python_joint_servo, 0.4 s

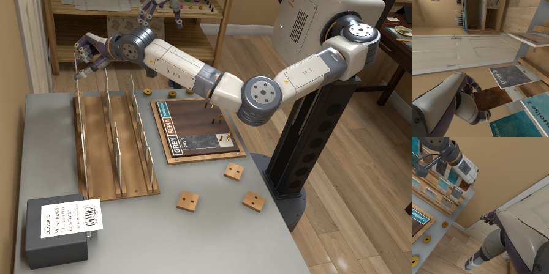R joints 92 41 -79 120 -118 92 -105, 520 -115 192, 0 0 -100, 100 0 0, 96, tips 15 -12 123, 21 106 124, 4 106 125, -13 107 122, -28 104 102. L joints 73 20 -65 65 74 -40 -72, 778 27 132, 77 -1 -64, 1 100 0, 33, tips 15 -13 125, 14 -78 126, 6 -44 67, -10 -41 60, -22 -40 54. Torso joints 639. Camera 799 936 731, -33 -67 -67, -94 29 17
right.servo_j([1.612, 0.722, -1.375, 2.092, -2.065, 1.602, -1.825])
right.gripper.move(0.096)
right.move_thumb(0.015, -0.012, 0.123)
right.move_index(0.021, 0.106, 0.124)
right.move_middle(0.004, 0.106, 0.125)
right.move_ring(-0.013, 0.107, 0.122)
right.move_little(-0.028, 0.104, 0.102)
left.servo_j([1.266, 0.343, -1.131, 1.135, 1.293, -0.706, -1.249])
left.gripper.move(0.033)
left.move_thumb(0.015, -0.013, 0.125)
left.move_index(0.014, -0.078, 0.126)
left.move_middle(0.006, -0.044, 0.067)
left.move_ring(-0.010, -0.041, 0.060)
left.move_little(-0.022, -0.040, 0.054)
torso.move(0.639)

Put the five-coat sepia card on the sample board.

right.servo_j([1.612, 0.723, -1.375, 2.093, -2.065, 1.602, -1.825])
left.servo_j([1.367, 0.314, -1.098, 1.076, 1.377, -0.872, -1.232])
left.gripper.move(0.018)
left.move_thumb(0.015, -0.019, 0.124)
left.move_index(0.015, -0.072, 0.125)
left.move_ring(-0.010, -0.042, 0.058)
left.move_little(-0.022, -0.041, 0.053)
